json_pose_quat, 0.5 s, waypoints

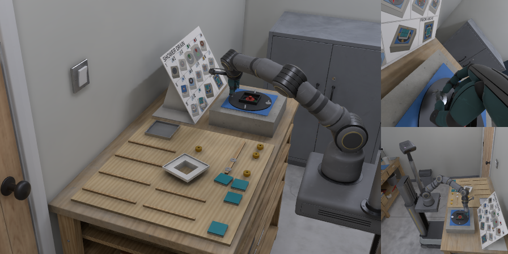R 523 -268 100, 0 0 -100, -2 -100 0, 9, tips 14 24 91, 15 53 91, 5 38 54. Base. Camera 92 1423 947, 30 -81 -50, -94 -35 2
{"arm": {"position": [0.523, -0.268, 0.100], "rotation": [0.000, 1.000, -0.008, -0.001], "gripper": 0.009, "thumb": [0.014, 0.024, 0.091], "index": [0.015, 0.053, 0.091], "middle": [0.005, 0.038, 0.054]}, "base": [0.000, 0.000, 0.000]}

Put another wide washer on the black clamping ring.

{"arm": {"position": [0.530, -0.284, 0.093], "rotation": [0.002, 1.000, -0.009, 0.002], "gripper": 0.000, "thumb": [0.014, 0.027, 0.089], "index": [0.016, 0.049, 0.090]}}
